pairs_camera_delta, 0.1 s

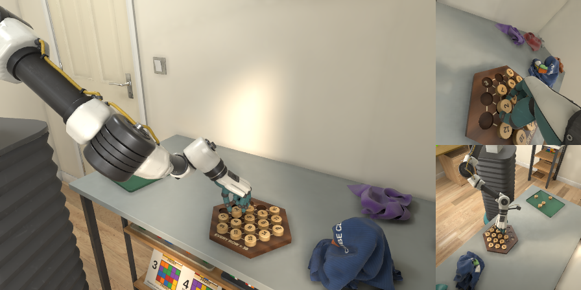R 60 196 887, 1 92 40, 100 2 -8, 16, tips 15 24 124, 15 66 125, 6 46 62, -10 42 56, -22 42 50. Base. Camera 1359, -1 -92 -40

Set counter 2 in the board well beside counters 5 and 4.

position x=+0 y=+5 z=+2 grip=-15 thumb thumb_x=+1 thumb_y=+13 thumb_z=-3 index index_x=+2 index_y=-13 index_z=-3 middle middle_x=+0 middle_y=+0 middle_z=+0 ring ring_x=-1 ring_y=+0 ring_z=+1 little little_x=+0 little_y=+0 little_z=+0 | base forward=+0 left=+0 turn_left=+0.0
